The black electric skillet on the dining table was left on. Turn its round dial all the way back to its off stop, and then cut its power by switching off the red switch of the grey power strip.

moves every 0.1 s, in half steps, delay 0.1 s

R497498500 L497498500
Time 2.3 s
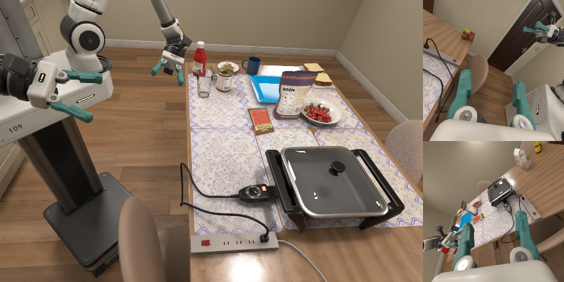C545 R452565347593534514500537407072e346508375 L475596418494516401406466500072e439519463

R497502500 L497502500
R497512500e500514500 L497512500e500514500
R497528500e500530500 L497526500e499528498
R497542500e500544500 L499542498e500544500
R499552498e505546496 L499552498e505550504
R499558498e506546495 L497556500e507554507
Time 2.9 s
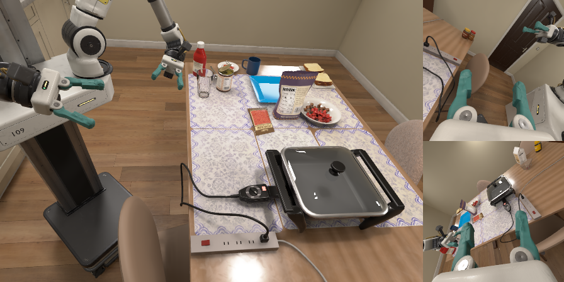C545 R452570347593534514500536407072e346512375 L475601418494516401406466500072e439524463

R497552500e503546498 L497550500e504550502
R497546500e500546500 L497546500e500546500
R497542500e498546501 L497544500e499546498
R497544500e500546500 L497544500e499546498
R497544500e498546501 L499542498e499546498
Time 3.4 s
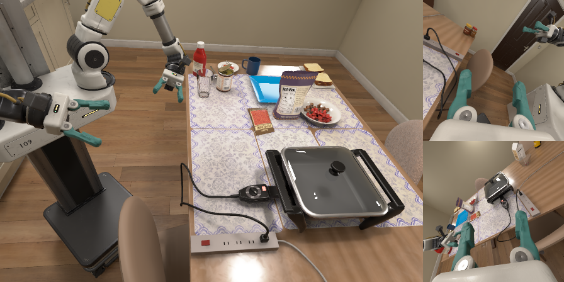C545 R452583347593534514500537407072e347523374 L475614418494516401406466500072e440536464

R497544500e500546500 L499544498e500546500
R497544500e500546500 L497544500e500546500
R497546500e500546500 L497544500e500546500
R497544500e500546500 L497542500e499544498
R497538500e497546502 L497538500e496542498
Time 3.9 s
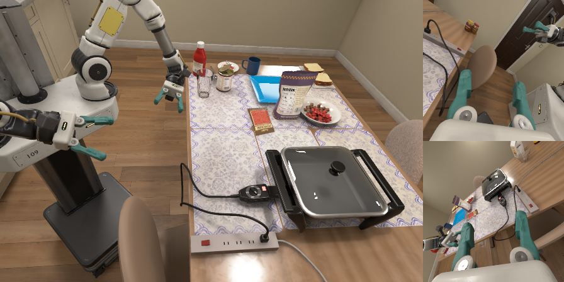C545 R452594347593534514500536407072e347535374 L475625418494516401406466500072e440547464

R497528500e492544506 L497528500e491536494
R497514500e494528505 L497514500e491522494
hold
hold
hold
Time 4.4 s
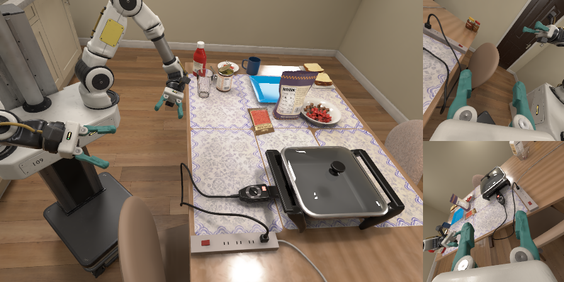C545 R452600347593534514500536407072e346543375 L475631418494516401406466500072e438554463

L500500500
hold
L505500496502500499500
L519504486506496498500
L542508472512492496494
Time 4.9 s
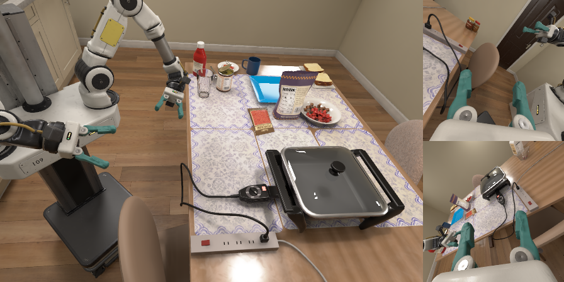C545 R452600347593534514500537407072e346543375 L475631418494516401406466500072e439554463

R499500498 L566510458521488495500
L581514449525486494489
L594516442529484492500
L600520440530482491486
L603520438530482491500
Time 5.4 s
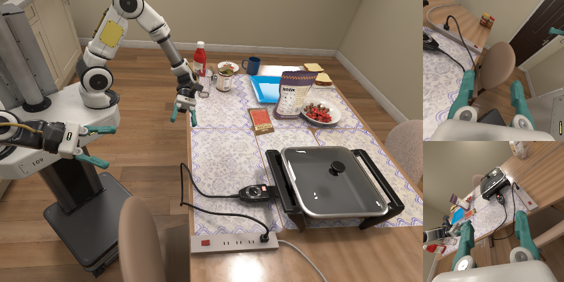C545 R452600347593534513500537407072e346543375 L491634408503532405405471487061e442555458

L603522438531480492496
L603522438530480491500
L602526439532480489495
L602528439532480489500e542530460
L600532440533480491500
